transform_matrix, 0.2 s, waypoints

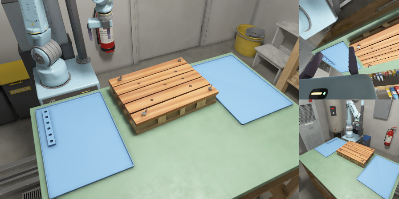R 220 285 248, 0 0 -100, 24 97 0, 71. Base. Camera 1233 39 821, -66 30 -69, 41 91 0
matrix: -0.970 0.241 0.000 0.220 0.241 0.970 -0.002 0.285 -0.001 -0.001 -1.000 0.248; gripper: 0.071
base: 0.000 0.000 0.000

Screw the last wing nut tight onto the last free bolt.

done
